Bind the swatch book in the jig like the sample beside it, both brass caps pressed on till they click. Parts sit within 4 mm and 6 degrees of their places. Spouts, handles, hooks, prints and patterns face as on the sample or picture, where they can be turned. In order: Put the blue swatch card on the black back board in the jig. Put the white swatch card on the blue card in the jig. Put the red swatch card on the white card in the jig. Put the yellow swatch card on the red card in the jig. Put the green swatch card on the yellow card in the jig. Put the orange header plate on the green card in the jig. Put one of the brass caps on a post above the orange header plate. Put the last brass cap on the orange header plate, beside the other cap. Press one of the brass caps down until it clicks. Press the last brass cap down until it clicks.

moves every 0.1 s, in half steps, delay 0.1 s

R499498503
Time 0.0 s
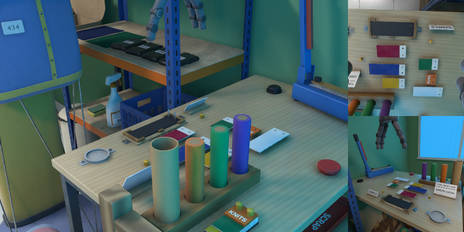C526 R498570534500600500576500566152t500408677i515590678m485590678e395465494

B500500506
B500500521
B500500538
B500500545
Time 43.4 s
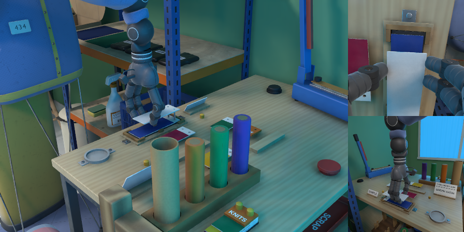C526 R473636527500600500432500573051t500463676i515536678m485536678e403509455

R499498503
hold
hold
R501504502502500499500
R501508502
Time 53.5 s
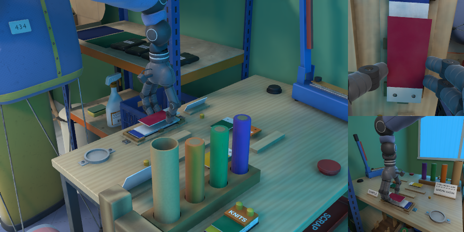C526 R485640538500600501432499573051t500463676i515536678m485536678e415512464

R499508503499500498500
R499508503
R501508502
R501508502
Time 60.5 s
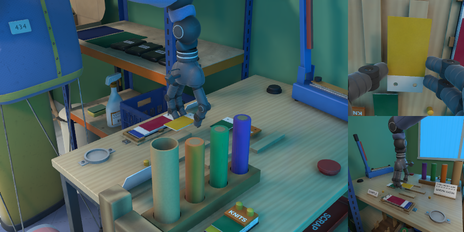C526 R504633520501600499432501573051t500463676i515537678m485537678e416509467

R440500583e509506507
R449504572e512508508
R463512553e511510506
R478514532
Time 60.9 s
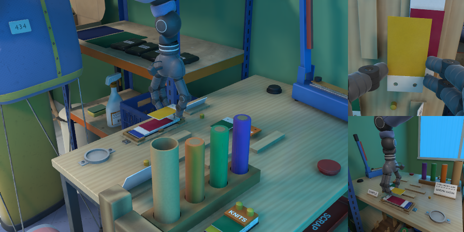C526 R491634537501600499431501573051t500463676i515537678m485537678e417509468

R489512517
R497506508
hold
hold
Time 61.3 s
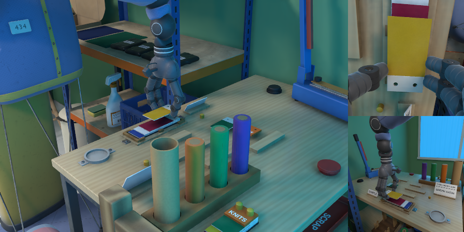C526 R488637542500600500431501573051t500463676i515537678m485537678e419510469

R499498503
R501502502501500502500
R500506500503502501500
R500508500
R499508503
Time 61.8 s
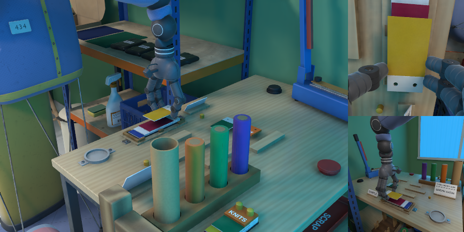C526 R488638542500600501432499573051t500463676i515537678m485537678e418511468

R500508504
R499508503
R501508502
R501508502
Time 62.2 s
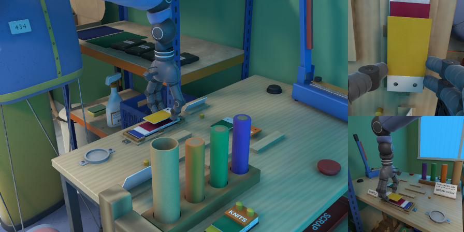C526 R488640542500600501432499573051t500463676i515537678m485537678e419513468

R499508503
R499506503
R499506503
R501506502
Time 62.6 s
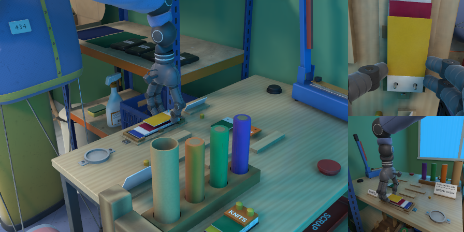C526 R488642541500600501432499573051t500463676i515537678m485537678e419514467

R501504502
hold
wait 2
Rt500505499i500495499m500495499
Rt500501500i500499500m500499500
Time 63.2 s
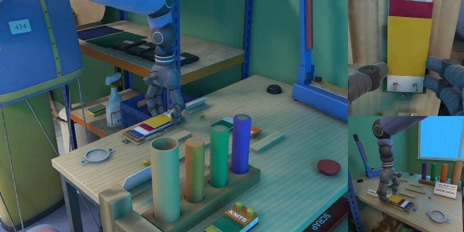C526 R488643541500600501432499573051t500463676i515537678m485537678e420515467

Rt500499500i500502500m500502500
Rt500498500i500503500m500503500
Rt500497500i500504500m500505500
Rt500497500
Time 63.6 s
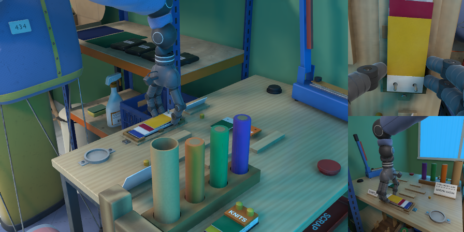C526 R488643541500600501432499573055t500460676i515539678m485538678e420515467

hold
Rt500498500
R499488503i500501500
R499468503
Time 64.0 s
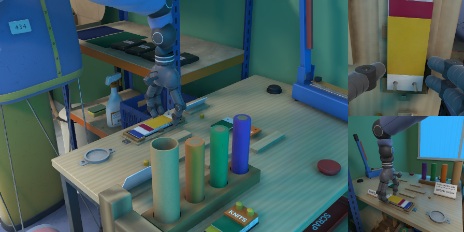C526 R488643541500600501432499573061t500458676i515541678m485542678e420515467

R505456502
R514456499
R536470492
R561486485500498500500e520494524
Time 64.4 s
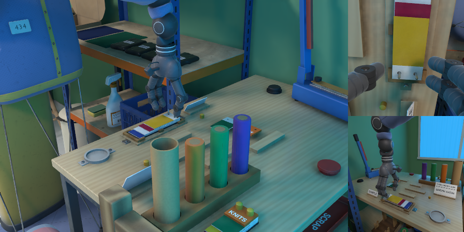C526 R490635541500600501432499573062t500457676i515542678m485542678e418511468

R581496477498496501500
R595498474
R600498471499498498500
R602498471499496498500
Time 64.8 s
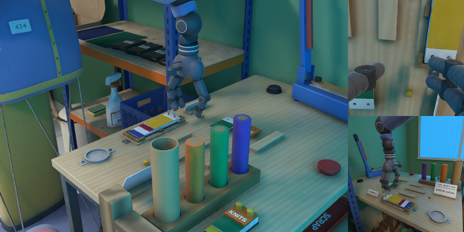C526 R509634535499600501430499572062t500457676i515542678m485542678e424511475

R593498474497496499500e542510552
R581498477e539508551
R560504483497498497500
R535516491
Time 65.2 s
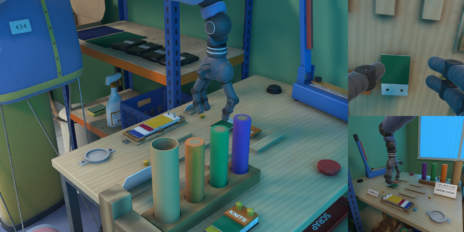C526 R528634529498600500429499570062t500457676i515542678m485542678e433513485

R516524498
R504518500
R501508502
hold
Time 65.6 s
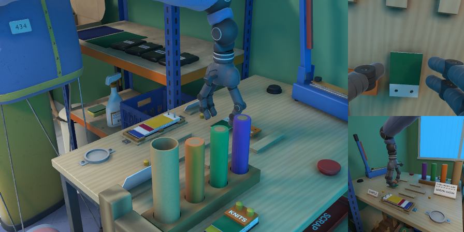C526 R531638528499600500428500570062t500457676i515542678m485542678e436516488

hold
hold
R496506501
R497514503
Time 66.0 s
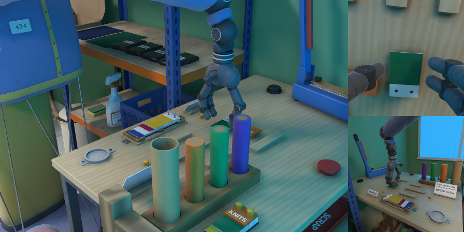C526 R531639528500600500428500570062t500457676i515542678m485542678e436516487

R497516503
R497516503
R496516501
R499516503502500499500
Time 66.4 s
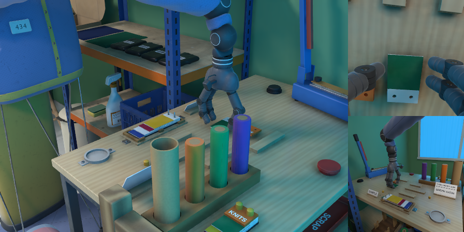C526 R531643528500600500429500570062t500457676i515542678m485542678e436518487

R499514503
R499510503
R499504503
hold
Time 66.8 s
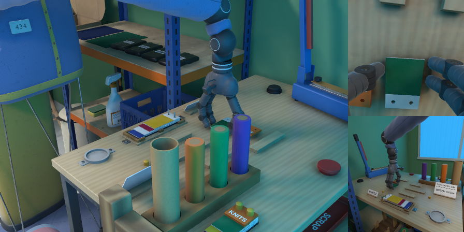C526 R531646528500600501429500570062t500457676i515542678m485542678e436521486

hold
Rt500504500i500496500m500496500
Rt500505500i500495500m500495500
Rt500505500i500495500
Rt500505500i500495500m500495500
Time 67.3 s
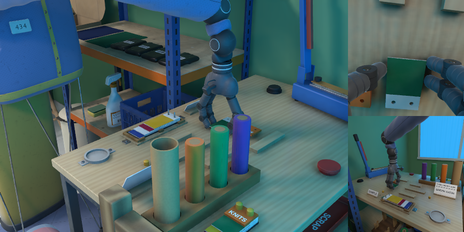C526 R531646528500600501429500570055t500461677i515538678m485538678e436521486

Rt500499500i500499500m500495500
Rt500502500i500499500m500499500
Rt500506499i500496499m500497500
Rt500512498i500493499m500495499
R501496502t500512497i500491498m500493498
R499480503t500512497i500490498m500491498
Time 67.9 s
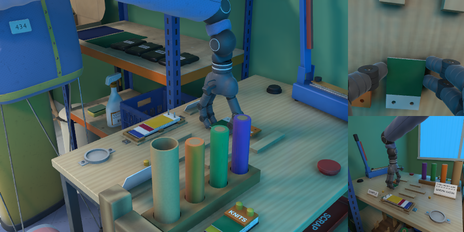C526 R531646528500600501429500570052t500462677i515537678m485537678e436521486

R494464502
R481450505
R464446508498502501500
R440458511e468468472
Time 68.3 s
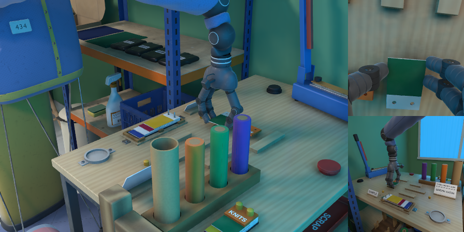C526 R529640529500600500429500570051t500463676i515537678m485537678e434517485

R422476514500502500500e460476458
R410490516500502500500e455484451
R403496515
R401498515501502502500
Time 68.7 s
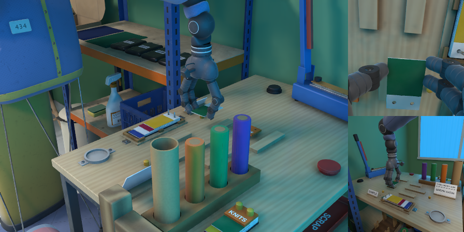C526 R513634531501600499430501571051t500463676i515537678m485537678e425510476

R403498516501504502500
R408500517
R414502516e469498469
R435506515501502502500e479502478
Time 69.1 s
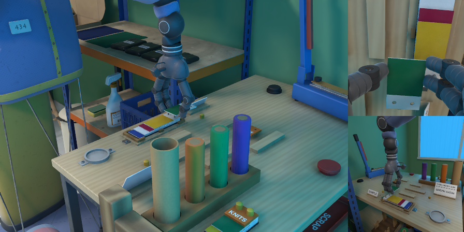C526 R493634534501600499431501573051t500463676i515537678m485537678e416509466

R457512510e488508485
R477514507
R491510504
hold
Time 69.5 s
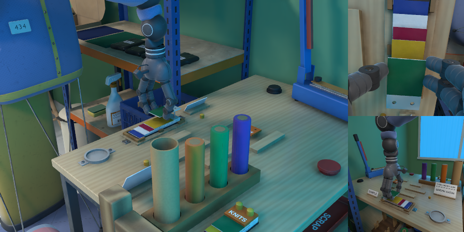C526 R482636535501600500432501573051t500463676i515537678m485537678e412509463

hold
hold
R499500503501498502500
R501506502501496504500
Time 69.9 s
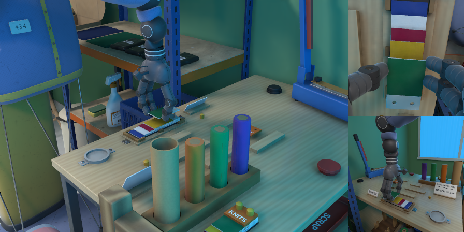C526 R482637535500600500432500573051t500463676i515537678m485537678e412510463

R501510502
R501510502
R499508503502498499500
R499508503
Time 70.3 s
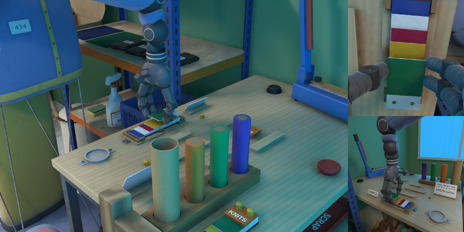C526 R482639535499600501430499572051t500463676i515537678m485537678e413511463

R499510503500500500500
R501510502
R501510504
R499508503
